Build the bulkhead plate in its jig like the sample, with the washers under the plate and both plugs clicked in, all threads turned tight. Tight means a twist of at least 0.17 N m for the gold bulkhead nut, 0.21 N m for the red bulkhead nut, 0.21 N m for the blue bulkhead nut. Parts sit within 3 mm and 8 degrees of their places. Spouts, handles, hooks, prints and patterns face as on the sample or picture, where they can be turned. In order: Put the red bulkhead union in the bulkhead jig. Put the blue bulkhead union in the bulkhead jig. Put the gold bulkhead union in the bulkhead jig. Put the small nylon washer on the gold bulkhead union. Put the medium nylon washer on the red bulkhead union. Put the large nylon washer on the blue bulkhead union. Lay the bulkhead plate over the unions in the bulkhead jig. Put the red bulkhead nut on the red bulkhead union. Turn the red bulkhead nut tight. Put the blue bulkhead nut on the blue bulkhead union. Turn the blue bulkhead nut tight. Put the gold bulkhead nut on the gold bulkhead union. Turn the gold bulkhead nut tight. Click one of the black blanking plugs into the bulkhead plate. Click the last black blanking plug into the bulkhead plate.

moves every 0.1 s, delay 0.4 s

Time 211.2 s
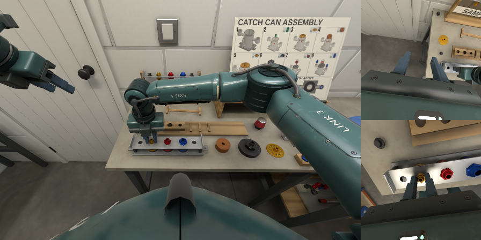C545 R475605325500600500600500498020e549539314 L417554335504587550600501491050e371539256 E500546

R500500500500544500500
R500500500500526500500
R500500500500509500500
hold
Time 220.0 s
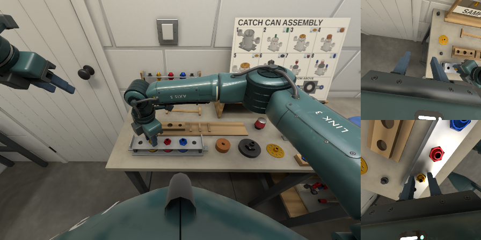C545 R475606325500600500576500435031e548539314 L417554335504587550600501491050e371539256 E500546

R500500500500444500500
R500500500500444500500
R500500500500444500500
R500500500500443500500
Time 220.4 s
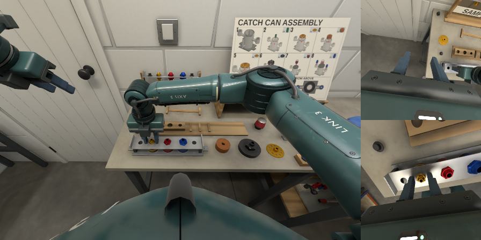C545 R475606325500600500599500513031e548540314 L417554335504587550600501491050e371539256 E500546

R500500500500444500500
R500500500500445500500
R500500500500444500500
R500500500500444500500
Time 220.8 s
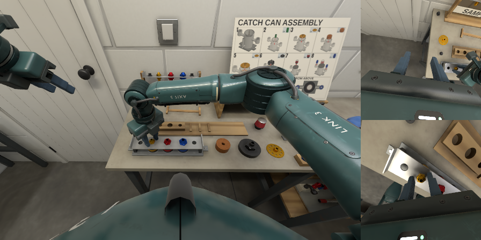C545 R475606325500600500557500582031e548540314 L417554335504587550600501491050e371539256 E500546

R500500500500445500500
R500500500500444500500
R500500500500443500500
R500500500500444500500
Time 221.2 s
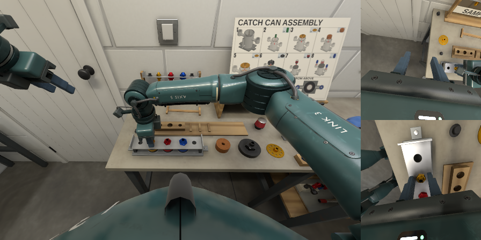C545 R475606325500600500477500597031e548540314 L417554335504587550600501491050e371539256 E500546

R500500500500444500500
R500500500500444500500
R500500500500444500500
R500500500500446499500
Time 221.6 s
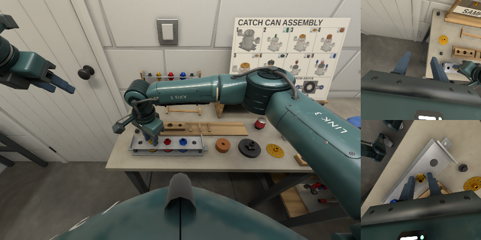C545 R475606325500600500413500549031e549540314 L417554335504587550600501491050e371539256 E500546

R500500500500452499500
R500500500500466500500
R500500500500484500500
hold
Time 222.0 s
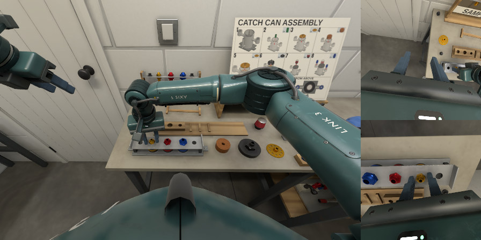C545 R475606325499600500405499468031e549540314 L417554335504587550600501491050e371539256 E500546

hold
R500500500500500500469
hold
hold
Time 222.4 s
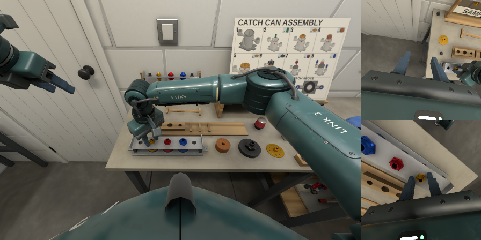C545 R475606325500600500433500426031e549540314 L417554335504587550600501491050e371539256 E500546

hold
R500500500500503500500
R500501500500515500500
R500501500500529500500
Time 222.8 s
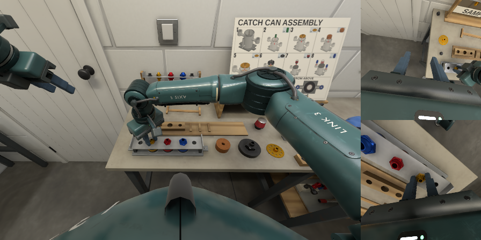C545 R475606325500600500433500426020e548540314 L417554335504587550600501491050e371539256 E500546

R500501500500543500500
R500501500500552500500
R500501500500556500500
R500501500500556500500
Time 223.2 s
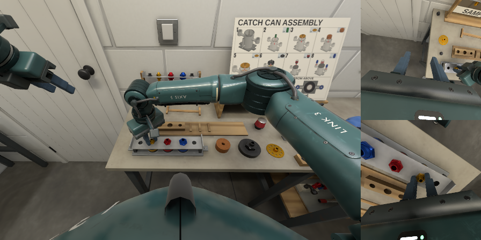C545 R475606325500600500423500437020e549540314 L417554335504587550600501491050e371539256 E500546

R500501500500555500500
R500501500500556500500
R500500500500556501500
R499500500500556501500
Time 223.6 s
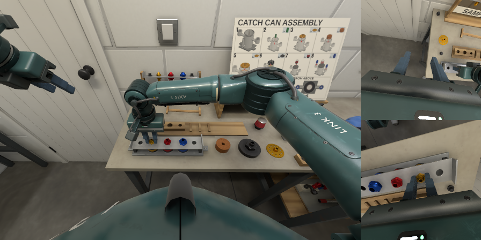C545 R475606325500600500400500508020e548540314 L417554335504587550600501491050e371539256 E500546

R499500500500556500500
R499500500500557500500
R499500500500556500500
R499500500500556500500
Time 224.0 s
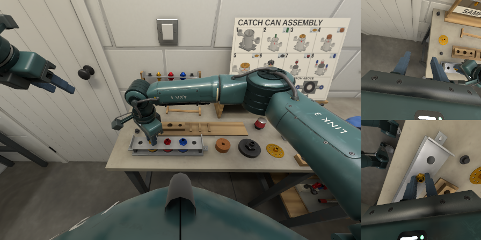C545 R475606325500600500438500579020e549540314 L417554335504587550600501491050e371539256 E500546

R499500500500556500500
R499500500500556501500
R499500501501556501500e500495501
R499500501500555500500 Le500500500
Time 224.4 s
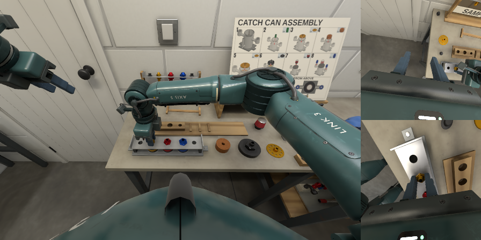C545 R475606325500600500518500598020e548540314 L417554335504587550600501491050e371539256 E500546

R499500501500556500500
R499500501501555500500
R500500501501548500500
R500500501500538500500
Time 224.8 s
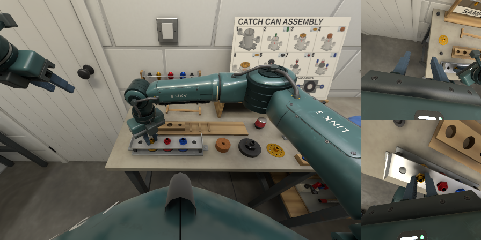C545 R475605325500600500585500553020e549539314 L417553336504587550600501491050e371539256 E500546

R500500501500522500500e500503500
hold
hold
hold
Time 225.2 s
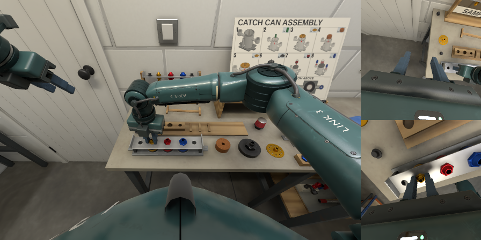C545 R475606325500600500598500481020e548538314 L417554335504587550600501491050e371539256 E500546

R500500501500501500510
hold
hold
hold
R500496499
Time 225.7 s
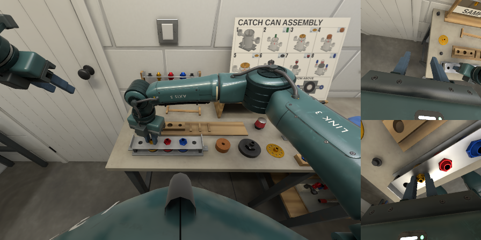C545 R475606325500600500595500470020e548539314 L417554335504587550600501491050e371539256 E500546

R500488499
R499484501501499500500
R497486503502496500500
R496489505503491499500
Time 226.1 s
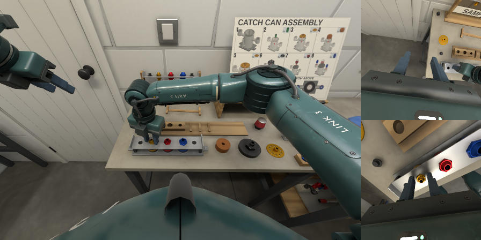C545 R475606325500600500595500469030e548539314 L417554335504587550600501491050e371539256 E500546

R495493507505486499500
R493496509508480499503
R490497513510475499500
R486498516511472500500
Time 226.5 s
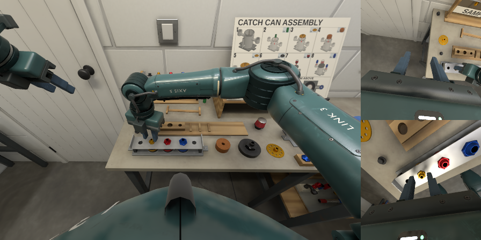C545 R474600326500600501596500472030e548536314 L417554335504587550600501491050e371539256 E500546

R482499519512470501500
R480501521512468503500
R480503521512468505500
R480506520511468506500
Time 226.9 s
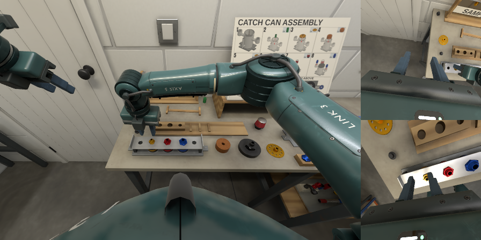C545 R471598330500599512600500500033e545533313 L417554335504587550600501491050e371539256 E500546

R480508518510468507500
R482508515510469508500
R486509511508472508500
R489509507506476507500
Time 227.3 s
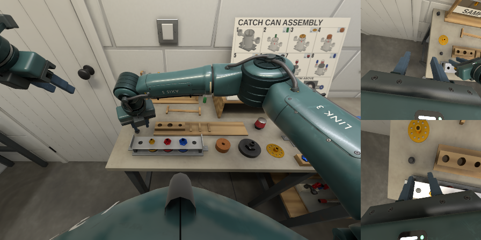C545 R463598338486595526589501545033e544534313 L417554335504587550600501491050e371539256 E500546

R492508504504481506500
R495507502503486505500
R498507501502491504500
R499505500501495502500
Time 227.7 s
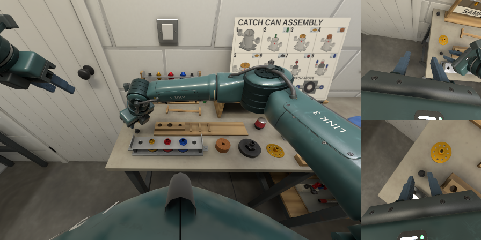C545 R455602345463589527560500580033e548540314 L417554335504587550600501491050e371539256 E500546

hold
R500501500
hold
hold
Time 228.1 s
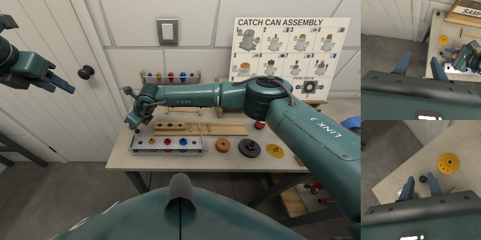C545 R452605346451584522541500591033e551545314 L417554335504587550600501491050e371539256 E500546

hold
R499505501500500500493
R498510501
R498512501
R499510500500499500500
R500508500
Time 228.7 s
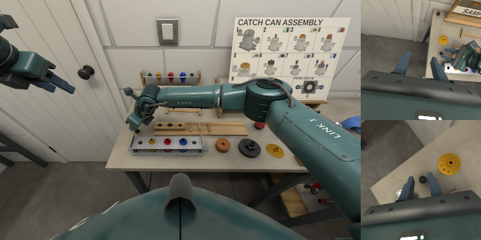C545 R452606346450584521540500592033e551546314 L417554335504587550600501491050e371539256 E500546

R500506500
R500505500
R500503500
R500502500
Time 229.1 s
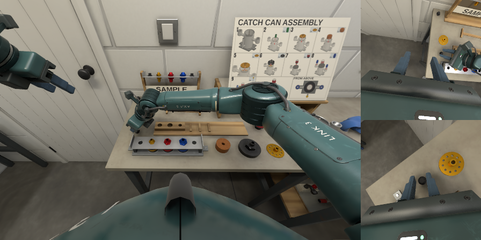C545 R452611346450584521539500592026e550549313 L417554335504587550600501491050e371539256 E500546

hold
R500500500500500500474
hold
hold
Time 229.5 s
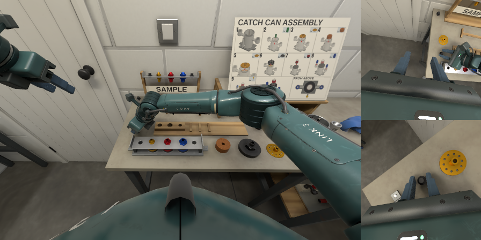C545 R452612346450584521539500592026e550550313 L417554335504587550600501491050e371539256 E500546

hold
hold
hold
hold
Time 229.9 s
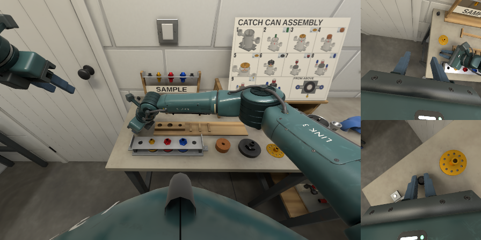C545 R452613346450584521539500592013e550550313 L417554335504587550600501491050e371539256 E500546

hold
R500493499
R502485499500501500500
R508477497500504500500
R516473494500507500500
R524474491500512500500
R531477489499516500500
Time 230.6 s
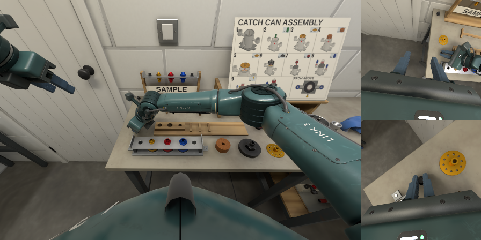C545 R452610346450584521539500592012e550550313 L417554335504587550600501491050e371539256 E500546

R538481486499517500500
R543484483500518499500e533481498
R545489482500517499500e533485496
R546491482499517500500e533489494
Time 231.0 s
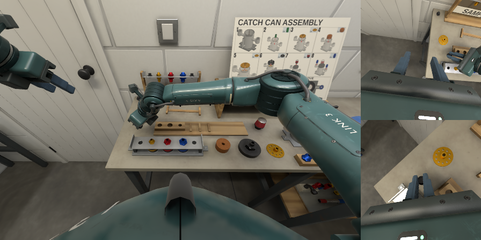C545 R460600343453584528551500586012e557542315 L417554335504587550600501491050e371539256 E500546

R547494481499517500500e535491492
R548496481500517499500
R547500481500517499500
R546503482499518500500
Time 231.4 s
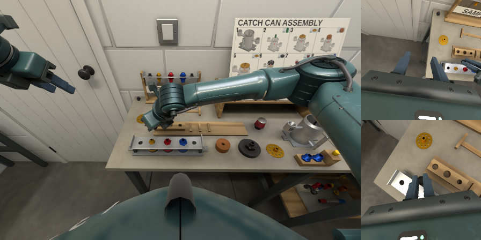C545 R478593336462584539571500570012e572534314 L417554335504587550600501491050e371539256 E500546

R543506483499518500500
R537508485499517499500
R529510488500517499500e508503497
R521511492500515499500
